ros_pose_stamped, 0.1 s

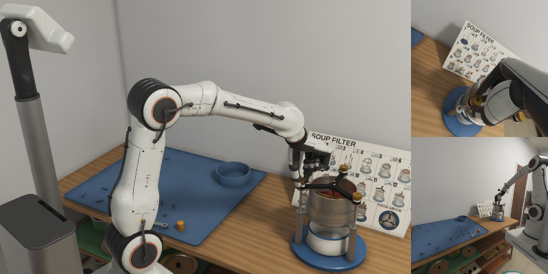R 659 -91 273, -1 -1 -100, 100 0 -1, 11, tips 20 42 177, 22 85 178, 9 63 98, -14 59 88, -31 58 80. Base. Camera -442 -795 1036, 63 65 -42, 71 -71 -4
pose: {position: {x: 0.6587, y: -0.0907, z: 0.2728}, orientation: {x: -0.705, y: -0.709, z: 0.006, w: 0.000}}
gripper: {position: 0.0108}
thumb: {thumb_x: 0.0202, thumb_y: 0.0420, thumb_z: 0.1765}
index: {index_x: 0.0224, index_y: 0.0849, index_z: 0.1780}
middle: {middle_x: 0.0093, middle_y: 0.0633, middle_z: 0.0985}
ring: {ring_x: -0.0142, ring_y: 0.0588, ring_z: 0.0881}
little: {little_x: -0.0309, little_y: 0.0578, little_z: 0.0797}
base: {forward: 0.0000, left: 0.0000, turn_left: 0.000}

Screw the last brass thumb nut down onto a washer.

pose: {position: {x: 0.6583, y: -0.0897, z: 0.2732}, orientation: {x: -0.706, y: -0.708, z: 0.006, w: 0.001}}
gripper: {position: 0.0163}
thumb: {thumb_x: 0.0212, thumb_y: 0.0370, thumb_z: 0.1766}
index: {index_x: 0.0224, index_y: 0.0899, index_z: 0.1780}
middle: {middle_x: 0.0092, middle_y: 0.0632, middle_z: 0.0976}
ring: {ring_x: -0.0143, ring_y: 0.0586, ring_z: 0.0874}
little: {little_x: -0.0299, little_y: 0.0579, little_z: 0.0788}
base: {forward: 0.0000, left: -0.0001, turn_left: 0.000}
